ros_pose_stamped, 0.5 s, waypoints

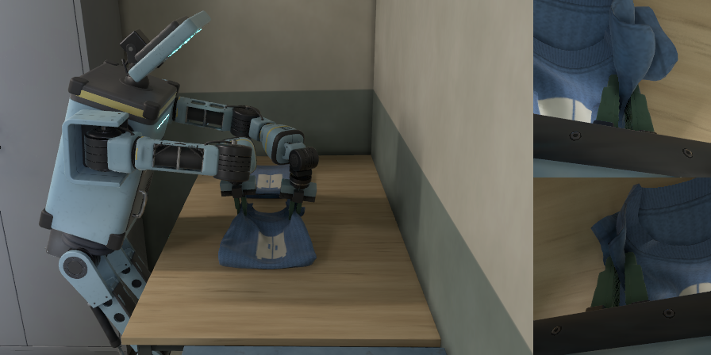R 366 66 75, 6 14 -99, 100 -3 6, 8. L 534 41 67, -16 13 -98, 99 1 -16, 8. Base. Camera 532 -1680 831, -4 94 -34, 100 4 -3
right_pose: {position: {x: 0.3656, y: 0.0662, z: 0.0747}, orientation: {x: -0.715, y: -0.695, z: -0.071, w: 0.027}}
right_gripper: {position: 0.0078}
left_pose: {position: {x: 0.5344, y: 0.0412, z: 0.0670}, orientation: {x: -0.704, y: -0.702, z: 0.010, w: 0.105}}
left_gripper: {position: 0.0080}
base: {forward: 0.0000, left: 0.0000, turn_left: 0.000}

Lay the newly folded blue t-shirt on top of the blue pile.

right_pose: {position: {x: 0.3588, y: 0.1113, z: 0.1516}, orientation: {x: -0.710, y: -0.688, z: -0.124, w: 0.080}}
right_gripper: {position: 0.0036}
left_pose: {position: {x: 0.5308, y: 0.0847, z: 0.1485}, orientation: {x: -0.700, y: -0.699, z: -0.063, w: 0.136}}
left_gripper: {position: 0.0057}
base: {forward: 0.0000, left: -0.0001, turn_left: 0.000}
